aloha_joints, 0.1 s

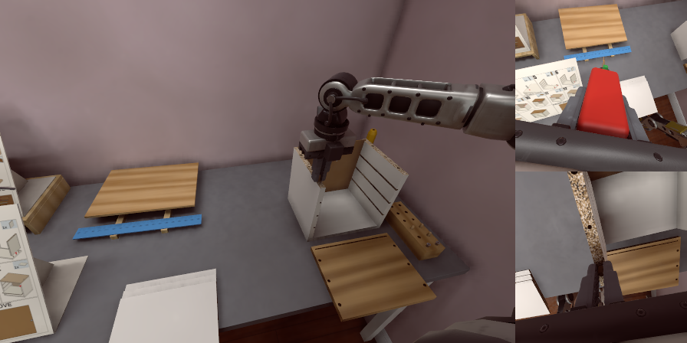R joints 94 68 -97 100 -90 86 46, 438 -354 1000, 1 0 -100, -23 -97 0, 8. L joints 122 76 -95 107 -71 78 -5, 448 295 1213, 43 -37 -82, -65 -76 0, 42. Torso joints 467. Base. Head -25 39. Camera 118 -36 1352, 71 -33 -63, -42 -91 0
[2.131, 1.318, -1.651, 1.875, -1.231, 1.366, -0.089, 0.38, 1.639, 1.180, -1.699, 1.744, -1.565, 1.495, 0.795, 0.08, 0.467, 0.000, 0.000, 0.000, -0.436, 0.675]

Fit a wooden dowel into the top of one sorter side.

[2.131, 1.320, -1.650, 1.877, -1.231, 1.365, -0.089, 0.29, 1.637, 1.182, -1.700, 1.745, -1.567, 1.493, 0.795, 0.16, 0.468, 0.000, 0.000, 0.000, -0.438, 0.675]
